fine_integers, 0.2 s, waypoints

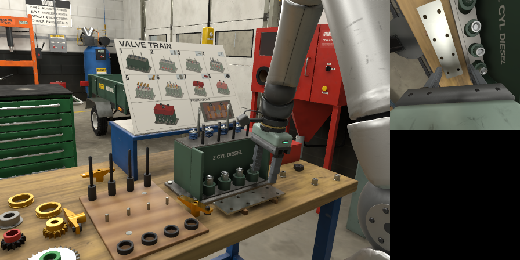R 434 -195 65, 7 3 -100, 97 -21 6, 65. Base. Camera -55 367 366, 80 -54 -26, -55 -83 4
43351,-19524,6474,24286,19546,1181,6473,0,0,0

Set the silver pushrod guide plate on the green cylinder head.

42484,-21607,5388,22647,21706,157,6623,0,-12,0
